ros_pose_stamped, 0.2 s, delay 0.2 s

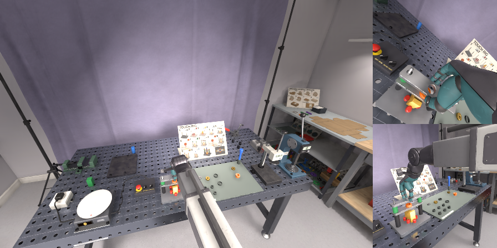R 721 156 1000, 0 1 -100, 99 12 0, 38, tips 15 19 122, 24 72 123, 7 72 124, -7 29 64, -17 31 56. Base. Camera 45 161 1720, 88 -11 -47, -12 -99 0
pose: {position: {x: 0.7208, y: 0.1559, z: 1.0003}, orientation: {x: -0.663, y: -0.748, z: -0.002, w: 0.003}}
gripper: {position: 0.0378}
thumb: {thumb_x: 0.0155, thumb_y: 0.0187, thumb_z: 0.1224}
index: {index_x: 0.0243, index_y: 0.0716, index_z: 0.1232}
middle: {middle_x: 0.0065, middle_y: 0.0716, middle_z: 0.1241}
ring: {ring_x: -0.0074, ring_y: 0.0287, ring_z: 0.0643}
little: {little_x: -0.0170, little_y: 0.0306, little_z: 0.0562}
base: {forward: 0.0000, left: 0.0000, turn_left: 0.000}

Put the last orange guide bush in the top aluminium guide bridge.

pose: {position: {x: 0.7203, y: 0.1553, z: 1.0066}, orientation: {x: -0.663, y: -0.748, z: -0.002, w: 0.003}}
gripper: {position: 0.0508}
thumb: {thumb_x: 0.0154, thumb_y: 0.0145, thumb_z: 0.1224}
index: {index_x: 0.0243, index_y: 0.0803, index_z: 0.1232}
middle: {middle_x: 0.0065, middle_y: 0.0809, middle_z: 0.1231}
ring: {ring_x: -0.0082, ring_y: 0.0295, ring_z: 0.0726}
little: {little_x: -0.0172, little_y: 0.0312, little_z: 0.0677}
